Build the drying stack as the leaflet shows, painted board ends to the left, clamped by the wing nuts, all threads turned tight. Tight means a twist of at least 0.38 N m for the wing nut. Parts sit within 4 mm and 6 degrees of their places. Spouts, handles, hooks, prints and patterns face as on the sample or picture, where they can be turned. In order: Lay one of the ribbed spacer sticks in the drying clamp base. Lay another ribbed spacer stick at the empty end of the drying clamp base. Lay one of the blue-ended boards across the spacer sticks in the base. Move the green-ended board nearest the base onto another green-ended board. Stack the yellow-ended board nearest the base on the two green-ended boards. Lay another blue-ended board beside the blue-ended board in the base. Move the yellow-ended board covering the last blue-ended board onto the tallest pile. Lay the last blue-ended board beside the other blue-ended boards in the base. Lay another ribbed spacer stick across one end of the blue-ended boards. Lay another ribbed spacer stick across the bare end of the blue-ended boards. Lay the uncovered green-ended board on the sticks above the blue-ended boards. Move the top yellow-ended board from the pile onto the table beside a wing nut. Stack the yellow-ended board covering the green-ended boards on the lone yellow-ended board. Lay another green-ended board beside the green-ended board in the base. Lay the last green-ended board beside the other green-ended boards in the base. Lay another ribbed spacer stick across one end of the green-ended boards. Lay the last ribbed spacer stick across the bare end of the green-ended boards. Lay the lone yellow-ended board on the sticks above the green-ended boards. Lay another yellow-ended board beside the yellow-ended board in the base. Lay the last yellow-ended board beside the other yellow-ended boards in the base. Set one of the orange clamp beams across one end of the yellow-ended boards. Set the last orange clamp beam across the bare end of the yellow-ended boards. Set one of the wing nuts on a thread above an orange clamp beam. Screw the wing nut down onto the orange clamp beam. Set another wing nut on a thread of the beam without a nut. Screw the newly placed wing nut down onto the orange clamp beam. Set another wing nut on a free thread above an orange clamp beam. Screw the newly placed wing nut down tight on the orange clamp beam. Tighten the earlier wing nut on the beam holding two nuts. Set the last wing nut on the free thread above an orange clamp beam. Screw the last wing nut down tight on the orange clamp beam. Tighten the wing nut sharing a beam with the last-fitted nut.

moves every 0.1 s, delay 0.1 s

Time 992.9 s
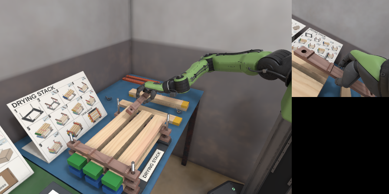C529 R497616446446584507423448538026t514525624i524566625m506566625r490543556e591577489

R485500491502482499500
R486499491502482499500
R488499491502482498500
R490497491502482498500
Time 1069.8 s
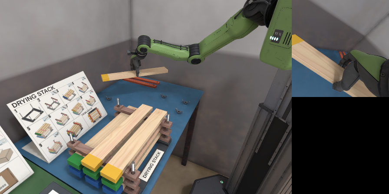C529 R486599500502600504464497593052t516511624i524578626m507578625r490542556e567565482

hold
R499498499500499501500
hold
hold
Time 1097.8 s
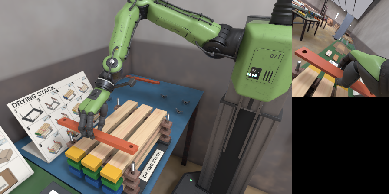C529 R461597358494598482454482413026t515526624i523567625m506567625r489543556e493505438

R502514496508500496500
R501505498504500498500
R501500500t503520494i499490497
hold
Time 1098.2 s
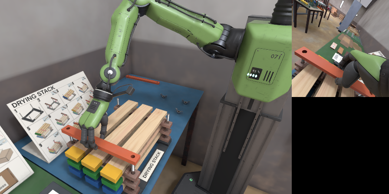C529 R462604357500600495453496412026t515526624i523567625m506567625r489543556e492502425

hold
hold
hold
hold
R500500499501500500500
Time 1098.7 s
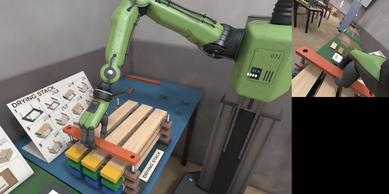C529 R462604357500600495453496412026t516526624i524567625m506567625r489543556e492502425

R501500498
R501500498501499500500
hold
R500499500500500500500
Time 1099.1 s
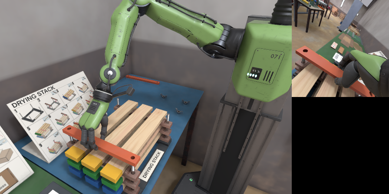C529 R462605356500600497454497411026t516526624i524567625m506567625r489543556e493502423

hold
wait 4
R501499499
hold
hold
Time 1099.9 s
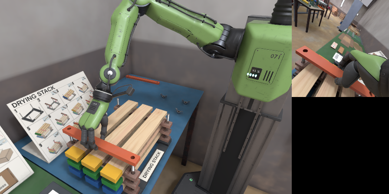C529 R462605356500600496454497412026t516526624i524567625m506567625r489543556e493502423

hold
R500500499501500500500
R500502499502500500500
R500504498502500500500
R501505499503500500500
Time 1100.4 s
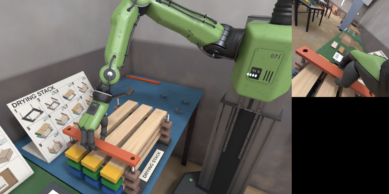C529 R462606356501600498454499411026t516526624i524567625m506567625r489543556e493502422

R500506499503500499500
R500505499503500499500
R500503499t501520494m499490496
hold
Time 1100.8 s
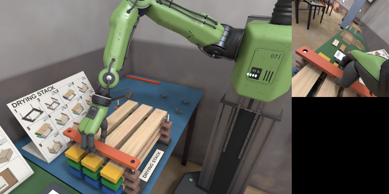C529 R462608356502600502454502411026t516526624i524567625m506567625r489543556e493502417

hold
hold
hold
R501501499e500502501
R501506500e500508501
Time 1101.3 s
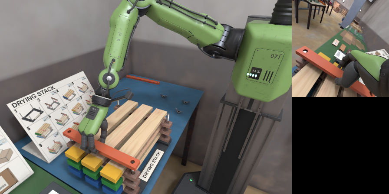C529 R462608356502600502454503411026t515526624i524567625m506567625r489543556e493502417

R500512500e500513500
R500513499e500514500
R500507499e500509499
Re500502499
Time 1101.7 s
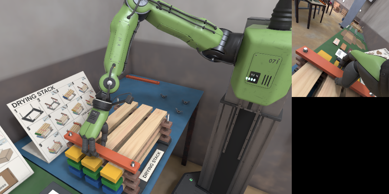C529 R462613356502600502454503411026t515526624i524567625m506567625r489543556e493507417

hold
hold
hold
R500500500t500512497i500494498m500494498
R501500500t500502500i500499500m500499500
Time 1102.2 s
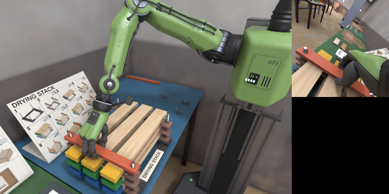C529 R462613356502600502454503411026t515526624i524567625m506567625r489543556e493507417

Rt500499500i500501500m500501500
Rt500498500i500503500m500503500
Rt500497500i500504500m500504500
Rt500496500i500505500m500505500r500499502
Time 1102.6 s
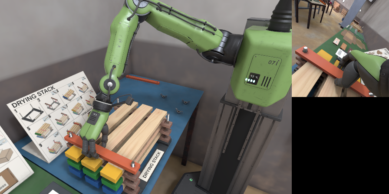C529 R463613356502600502454503411031t515523624i524569625m506569625r489543556e493507417

Rr500499505
Rr501497506
Rr501498506
Rr501499505
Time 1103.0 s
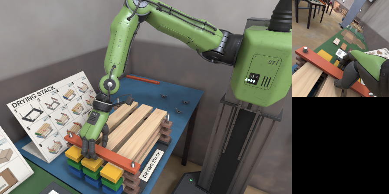C529 R463613356502600502454503411039t515520624i524574625m506574625r489541560e493507417

Rm501500500r500500504
hold
hold
hold
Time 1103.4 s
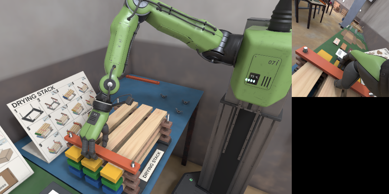C529 R463613356502600502454503411039t515519624i524574625m507574625r490540566e493507417

hold
R500500500
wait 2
R500491501497499500500
R500482501493499500500
R499481504491499500500
R499485506491500499500
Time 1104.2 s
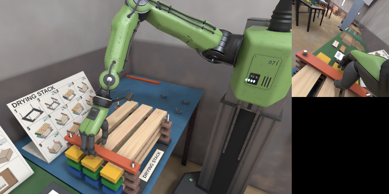C529 R462609356501600496454497411039t515519624i524574625m507574625r490540566e493507422

R498491508492502499500
R497495508493503499500
R498498505495502500500
hold
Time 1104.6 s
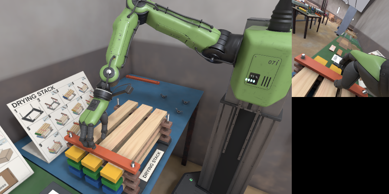C529 R461605359502599484452487413039t515519624i524574625m507574625r490540566e492510436

R500500500500500500500
hold
B500500499
B500500490
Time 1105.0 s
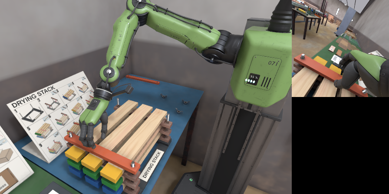C529 R461605359502599483452486413039t515519624i524574625m507574625r490540566e492512438

B500500473
R500500501 B500500455
R500500502 B500500442
R500500502 B500500437
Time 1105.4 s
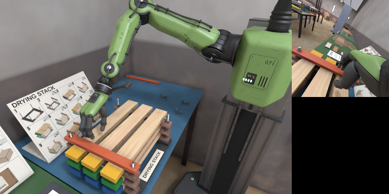C529 R457605373500599484444487418039t515519624i524574625m507574625r490540566e495512446

B500500439
B500500448
B500500463
B500500482
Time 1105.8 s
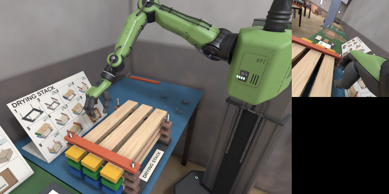C529 R453605402498599483431486429039t515519624i524574625m507574625r490540566e503512467

B501500492
R500499498 B504500488
B508500475
R500500500 B512500461
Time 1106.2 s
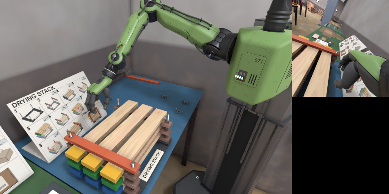C529 R452605407497599484428486432039t515519624i524574625m507574625r490540566e505512472

B515499450
R500501501 B518499441
B520499434
R500500501 B522499429
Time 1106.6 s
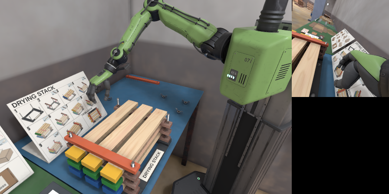C529 R448605429494599484418486444039t515519624i524574625m507574625r490540566e510512484

B523498424
B524498422
B524498423
B523498427
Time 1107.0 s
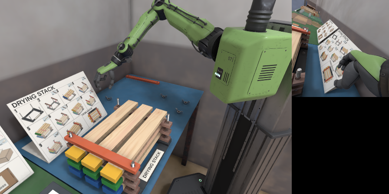C529 R448605462491599486408486464039t515519624i524574625m507574625r490540566e521512501

B521499431
B519499438
B517499445
B514499454
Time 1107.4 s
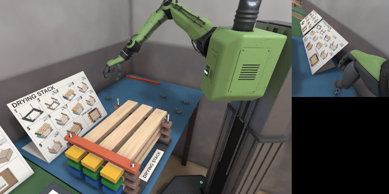C529 R454605490488599488402486483039t515519624i524574625m507574625r490540566e534512513

B510499466
R500499499 B507500479
R500499498 B503500491
R500499498
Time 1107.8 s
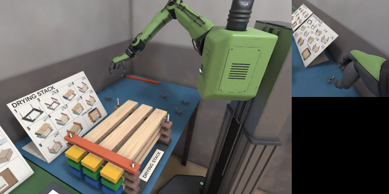C529 R459605502487599489401486492039t515519624i524574625m507574625r490540566e541512519

hold
hold
hold
hold
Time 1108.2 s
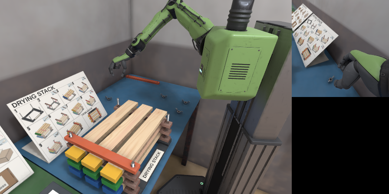C529 R459605502487599489401487492039t515519624i524574625m507574625r490540566e541512519

R502500506499503504500t500498500i500502500m500502500
R503499514497507508500
R504500523497510511500i500502500
R504501529498513513500
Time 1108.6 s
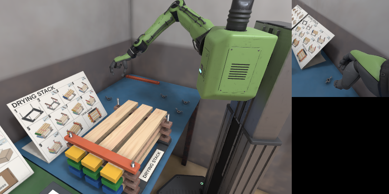C529 R459605506479597488402479499042t515518624i524575625m507575625r490540566e546516522

R502502532499515512500
R502503534500516511500
R502504536501517510500
R503506538501517509500
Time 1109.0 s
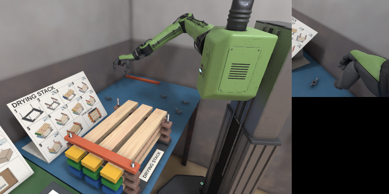C529 R460606520460592494410462521043t515518624i524576625m507576625r490540566e562532529

R505508539501518507500
R506509539502519505500
R507510539502519504500
R509512539501519503500
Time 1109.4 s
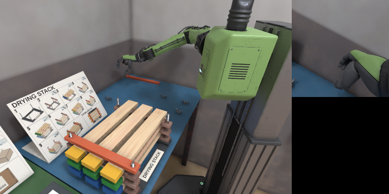C529 R462609538452587508423453543043t515518624i524576625m507576625r490540566e571549530

R511514539501519502500
R512515537501519501500
R514516535500520500500
R515517534500520499500
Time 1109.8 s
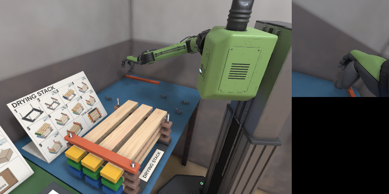C529 R467615555454586522439451562043t515518624i524576625m507576625r490540566e575563527

R515518532499519498500
R516519529498519497500
R516519526498519497500
R516519524497519496500
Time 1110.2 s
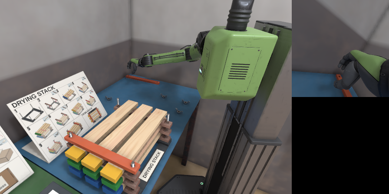C529 R475624568465588532458455579043t515518624i524576625m507576625r490540566e575576522

R515519521496518495500
R515518519496518495500
R515516516495518495500
R515514513494518495500
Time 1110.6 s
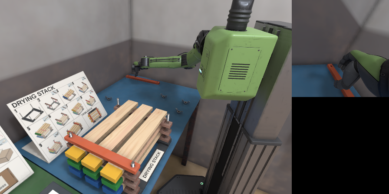C529 R481632576479592534476461589043t515518624i524576625m507576625r490540566e569586517

R513512511494517494500
R512509509493517494500
R511506508492517495500
R510502507492517496500
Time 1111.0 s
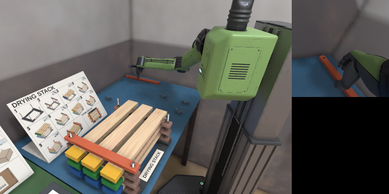C529 R488638581496596527500473596043t515518624i524576625m507576625r490540566e559590513

R509498506492517496500
R508493506492517497500
R508489506492517498500
R509488507492517500500
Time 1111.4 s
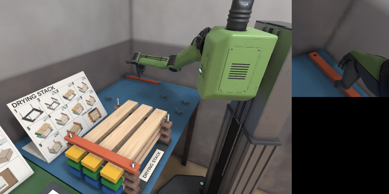C529 R492638583505599516521484596043t515518624i524576625m507576625r490540566e548588512

R509492508493514501500
R508497507495511502500
R506504504498507502500
R503508501
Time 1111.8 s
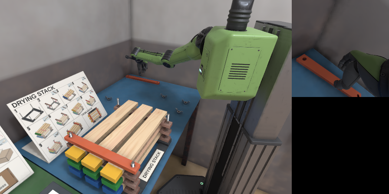C529 R495635586506600504541494591043t515518624i524576625m507576625r490540566e539582512

R501507500
R501503500500500500500
hold
hold
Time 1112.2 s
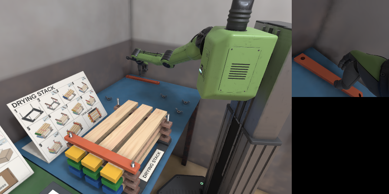C529 R496637586505600503544495590043t515518624i524576625m507576625r490540566e538582512

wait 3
R499509499499500501500
R499518499497500502500
R500519500
R500516500499500502500
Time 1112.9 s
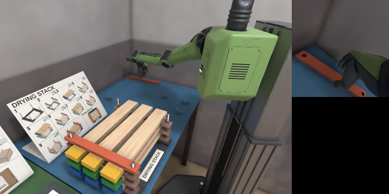C529 R496642586503600501544498590043t515518624i524576625m507576625r490540566e537582511

R500515500500500502500
R500513500500499502500
R500508500
hold
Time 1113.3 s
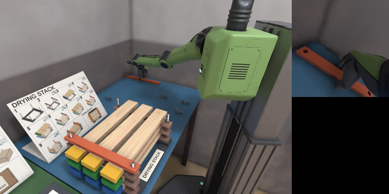C529 R496648586500600500543500590043t515518624i524576625m507576625r490540566e535582510

hold
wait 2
Rt500505500i500495500m500495500
hold
Rt500505500i500495500m500495500
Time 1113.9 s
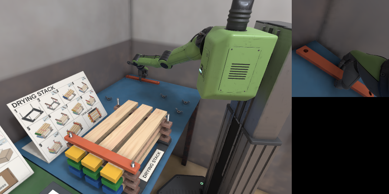C529 R496648586500600500543500590038t515520624i524574625m507573625r490540566e535583510

Rt500504500i500495500m500495500
Rt500504500i500495500m500495500
Rt500504500i500495500m499500500
Rt500501500i500499500m500499500
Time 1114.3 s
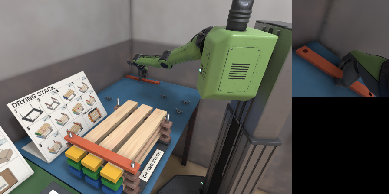C529 R496648586500600500543500590029t515524624i524568626m507568626r490540566e535583510

Rt501509498i499496499m500495498r500500499
Rt502517495i499492497m500490496r500500497
Rt502523493i498489497m499489496
Rr500500497
Ri498488497m499489496r500500497
Ri499488497
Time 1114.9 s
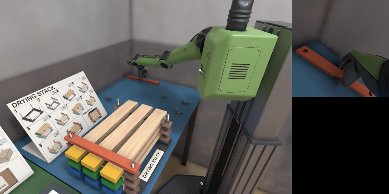C529 R496648586500600500543500590026t515526624i523567625m506567625r490540563e535583510

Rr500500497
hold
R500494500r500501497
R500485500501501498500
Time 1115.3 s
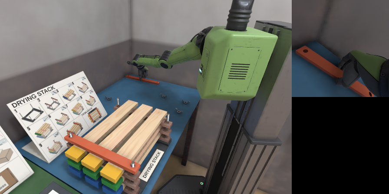C529 R496648586500600500543500590026t515526624i524567625m506567625r490540559e535583510

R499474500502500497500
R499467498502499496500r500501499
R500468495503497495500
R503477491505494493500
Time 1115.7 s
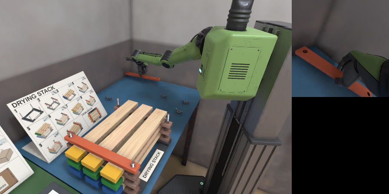C529 R496640586504600502543496590026t515526624i524567625m506567625r490541557e538582511

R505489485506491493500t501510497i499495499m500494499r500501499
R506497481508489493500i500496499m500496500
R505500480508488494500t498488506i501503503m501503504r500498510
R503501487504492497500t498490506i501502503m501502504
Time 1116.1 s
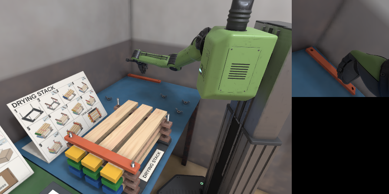C529 R498633580514598515528482594000t516546619i523556623m506554622r490543556e548587513

Rt499493505i501500502m501500503
Rt500502501i500495500m500497501r500500502
R500500500500500500500t500497500i500501500m500504500
Rt500487500i500512500m500513500
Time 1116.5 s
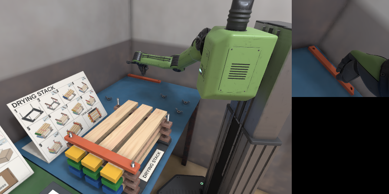C529 R498633578515597518523479595002t515538625i524555626m506555625r490540566e553589513

Rt500480500i500517500m500520500
Rt500484500i500517500
R499500500
hold
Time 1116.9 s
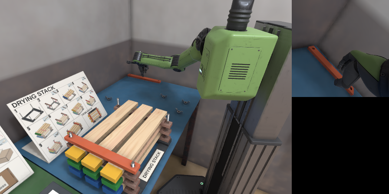C529 R499633578515597518523479595040t515520625i524574626m506575625r490540566e554589513

hold
hold
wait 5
R499497509499503502500
R498493520498507504500
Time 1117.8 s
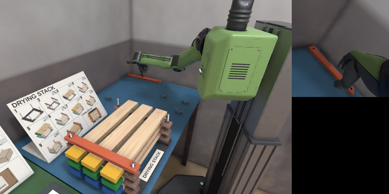C529 R499633578515597518523479595043t515518625i524576626m506576625r490540566e553589513

R498490527498509506500
R500490528497511507500
R502492523497510507500
R503494516497508506500
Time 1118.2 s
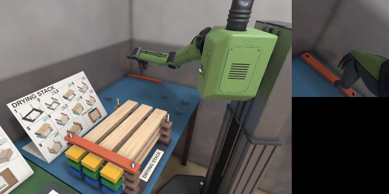C529 R498630588509599513537485592043t515518625i524576626m506576625r490540566e545583514

R502496509
hold
hold
hold
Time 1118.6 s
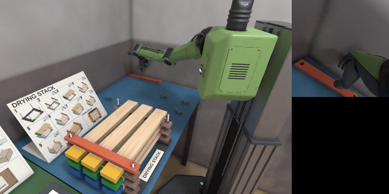C529 R499628592505599509544490589043t515518625i524576626m506576625r490540566e541579515

R500502499
R500508499e500508500
R500517499e500516500
R500523500e499521499
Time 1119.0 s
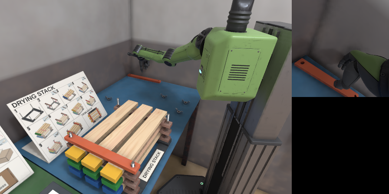C529 R499631592505599510544489589043t515518625i524576626m506576625r490540566e541580515

R500525501e499522499
R500523500e500522500
R500521499e500521500
R500519500e500520500
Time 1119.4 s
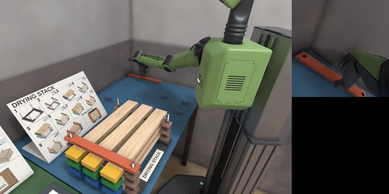C529 R499641592504599509543490589043t515518625i524576626m506576625r490540566e541590514

R500519500e500520500
R499514500e500519501
hold
hold
